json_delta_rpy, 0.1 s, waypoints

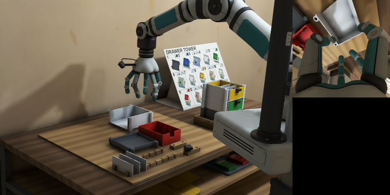R 717 209 946, -1 0 -100, 47 -89 0, 53, tips 0 -37 146, 70 -22 147, 20 27 147, -20 27 147, -69 -22 147. Base. Camera -932 890 1447, 89 -37 -28, -37 -93 5

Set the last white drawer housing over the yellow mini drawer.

{"arm": {"position": {"x": 15.4, "y": 30.9, "z": -25.1}, "rotation": {"roll": 0.2, "pitch": -0.6, "yaw": -5.0}, "grip": 0.34, "thumb": {"thumb_x": 0.0, "thumb_y": 0.1, "thumb_z": 0.0}, "index": {"index_x": 0.4, "index_y": 0.2, "index_z": 0.4}, "middle": {"middle_x": -0.1, "middle_y": 0.0, "middle_z": 0.1}, "ring": {"ring_x": 0.1, "ring_y": 0.0, "ring_z": 0.0}, "little": {"little_x": -0.2, "little_y": 0.0, "little_z": -0.1}}, "base": {"forward": 0.3, "left": 0.9, "turn_left": 0.0}}
